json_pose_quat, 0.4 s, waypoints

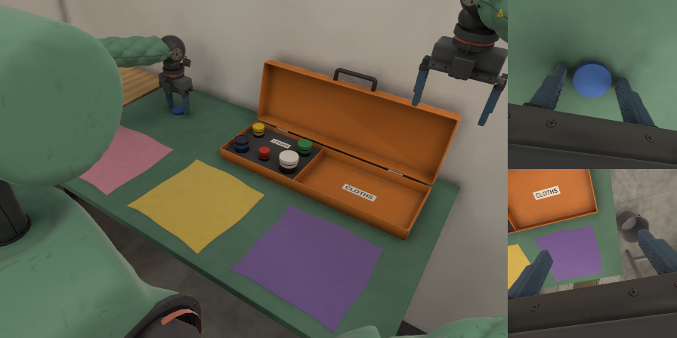R 732 -265 340, 0 0 -100, 0 -100 0, 110. L 824 560 16, 0 0 -100, 0 -100 0, 63. Camera -16 -333 714, 64 44 -63, 57 -82 1
{"right": {"position": [0.732, -0.265, 0.340], "rotation": [0.001, 1.000, 0.000, -0.001], "gripper": 0.110}, "left": {"position": [0.824, 0.560, 0.016], "rotation": [0.000, -1.000, 0.002, -0.002], "gripper": 0.063}}

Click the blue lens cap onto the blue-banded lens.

{"right": {"rotation": [0.000, 1.000, 0.000, -0.001]}, "left": {"position": [0.824, 0.559, 0.013], "rotation": [0.000, -1.000, -0.002, 0.003], "gripper": 0.023}}
